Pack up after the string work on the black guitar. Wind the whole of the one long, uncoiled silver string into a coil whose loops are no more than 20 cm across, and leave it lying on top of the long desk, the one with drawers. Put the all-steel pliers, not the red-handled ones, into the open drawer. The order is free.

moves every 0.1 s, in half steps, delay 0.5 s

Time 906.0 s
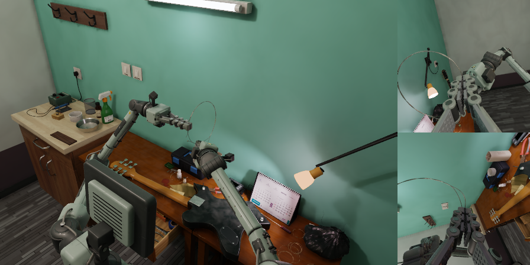C531 R503646466483532593473589464000e544637330 L492623463580500440440497420000e394692490

R500500500500500500536
hold
hold
hold
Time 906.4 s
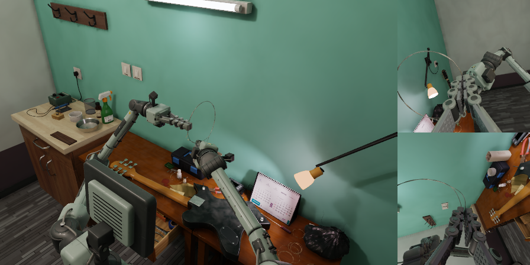C531 R503646466483532593473589464012e544637330 L492623463580500440440497420000e394692490

hold
R502498493e508508497
R505488474e522526486
R510484457503496500482e534542475 L500500500498500501500
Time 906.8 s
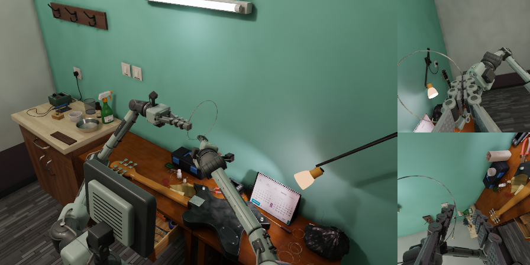C531 R503646466483532593473589464046e544638330 L492623463580500440440497420000e394692490

R517490460509482498500 L501498502497500502500
R519504476514468499500 L501498504494500505500
R521514494518460501500 L502498506490500507500
R520518507518456501500 L499496506489500508500
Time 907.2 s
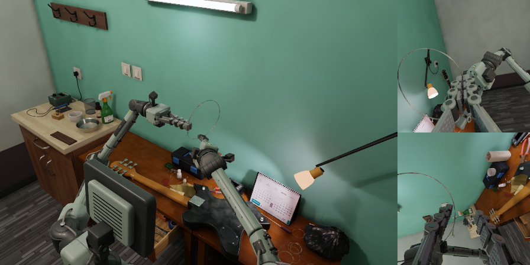C531 R504645463483532593473589464048e546640328 L492623463580500440440497420000e394692490

R520520510520454500500e548602544 L498496507487500510500
R520520510523454500500 L500496507487500510500
R522520509524452502500 L499496506487500510500
R522524509524448502500 L498494507486500511500
